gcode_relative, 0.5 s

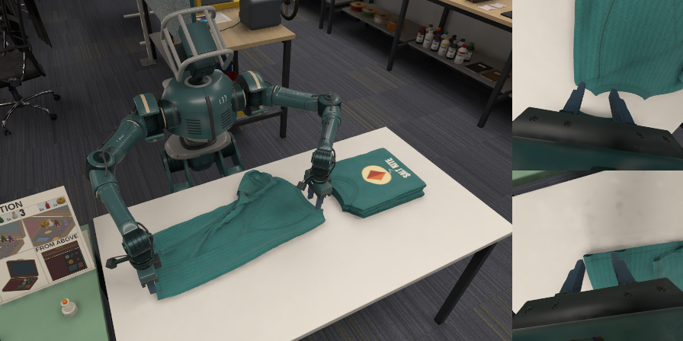R 581 -371 70, -6 -1 -100, -100 -1 6, 48. L 511 255 88, -5 0 -100, -100 -1 5, 44. Base. Camera 1298 -336 1084, -68 31 -66, 42 91 -1

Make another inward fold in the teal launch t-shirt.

T1 G91 G1 X14.6 Y14.7 Z-23.0 A-0.1 B0.7 C0.0 S45.1
T2 G91 G1 X27.3 Y7.6 Z-33.8 A0.3 B1.4 C0.0 S43.9
